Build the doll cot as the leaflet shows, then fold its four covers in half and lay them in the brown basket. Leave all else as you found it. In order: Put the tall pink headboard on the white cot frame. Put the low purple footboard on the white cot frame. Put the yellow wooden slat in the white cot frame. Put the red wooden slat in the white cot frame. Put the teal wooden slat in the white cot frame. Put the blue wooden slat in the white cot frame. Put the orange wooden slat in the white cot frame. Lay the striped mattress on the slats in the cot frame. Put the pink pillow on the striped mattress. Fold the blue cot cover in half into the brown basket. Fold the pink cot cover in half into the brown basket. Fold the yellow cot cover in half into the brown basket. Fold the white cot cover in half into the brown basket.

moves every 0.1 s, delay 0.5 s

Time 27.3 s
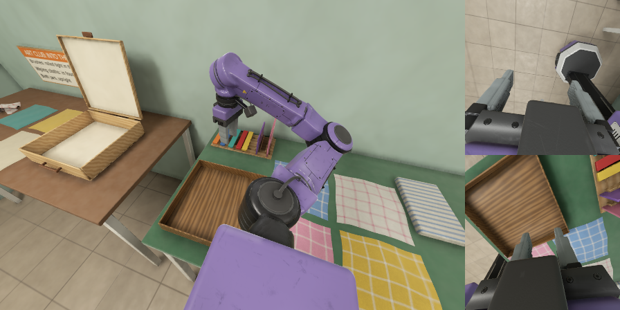C545 R500598364500600500560500580040e570580338 L409591135500600500535500594094e473575098 E430545

R517506524500521500500
R517506524500522500500
R518506525501522500500
R518505525501521500500
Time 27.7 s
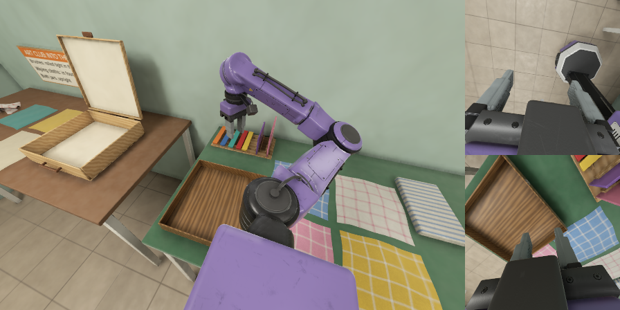C545 R506600373500600500578500563040e573578335 L409591135500600500535500594094e473576098 E430545

R517505524501521500500
R517506524500521500500
R517506524500521500500
R517506524500521500500e497503504
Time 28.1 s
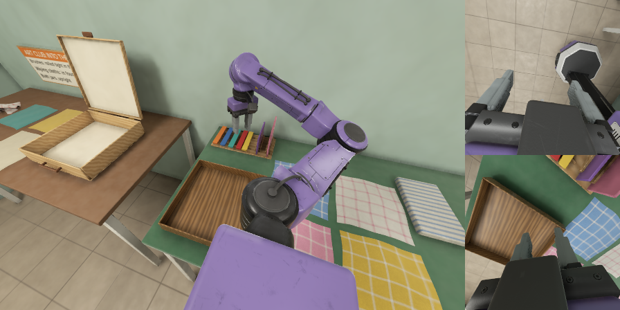C545 R512602381500600499591500540040e574576333 L409591135500600500535500594094e473576098 E430545

R517506524501521500500e496502505
R517506524501521500500e497502503
R517506524501521500500e496500505
R517505524500521500500
